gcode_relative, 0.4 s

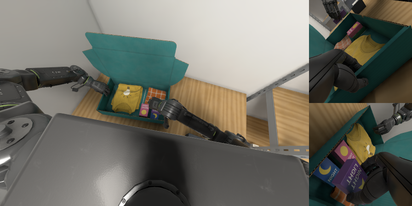R 337 37 931, 40 -17 -90, 17 98 -11, 51, tips 13 6 105, 18 69 105, 3 70 105, -10 71 102, -23 67 91. L 388 408 865, 0 -4 -100, 4 100 -4, 5, tips 13 -32 104, 18 -49 105, 3 -49 104, -11 -48 103, -23 -48 92. Base. Camera 112 13 1491, 40 7 -91, 18 -98 0

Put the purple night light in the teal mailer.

T1 G91 G1 X-4.3 Y6.2 Z-27.8 A-0.2 B-0.2 C0.3 S35.8
T2 G91 G1 X0.0 Y0.0 Z0.0 A0.0 B0.0 C0.0 S0.0
T2 M100 (little) -1.0 0.0 -0.4
